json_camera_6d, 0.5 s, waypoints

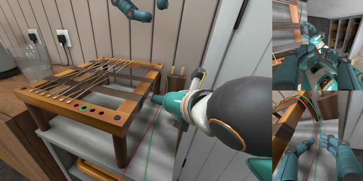R 90 41 343, -8 8 99, 94 35 5, 14, tips 0 -16 145, 12 15 146, -12 15 146. L 26 -141 192, 48 84 24, 77 -28 -57, 16, tips 0 17 145, 12 -16 147, -12 -16 147. Base. Head 12 30. Camera 279, 0 -87 -50
{"right": {"position": [0.090, 0.041, 0.343], "rotation": [0.342, -0.934, 0.104, 0.936, 0.349, 0.051], "gripper": 0.014, "thumb": [0.000, -0.016, 0.145], "index": [0.012, 0.015, 0.146], "middle": [-0.012, 0.015, 0.146]}, "left": {"position": [0.026, -0.141, 0.192], "rotation": [0.415, -0.467, 0.781, 0.770, -0.277, -0.575], "gripper": 0.016, "thumb": [0.000, 0.017, 0.145], "index": [0.012, -0.016, 0.147], "middle": [-0.012, -0.016, 0.147]}, "base": [0.000, 0.000, 0.000], "head": [0.209, 0.524]}

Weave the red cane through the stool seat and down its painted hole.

{"right": {"position": [0.082, 0.045, 0.383], "rotation": [0.339, -0.936, 0.096, 0.938, 0.344, 0.043], "gripper": 0.014, "thumb": [0.000, -0.017, 0.145], "index": [0.012, 0.015, 0.147], "middle": [-0.012, 0.015, 0.147]}, "left": {"position": [0.026, -0.140, 0.192], "rotation": [0.415, -0.464, 0.783, 0.770, -0.279, -0.574], "gripper": 0.017, "thumb": [0.000, 0.018, 0.146], "index": [0.012, -0.016, 0.147], "middle": [-0.012, -0.016, 0.147]}, "base": [0.000, 0.000, 0.000], "head": [0.209, 0.524]}
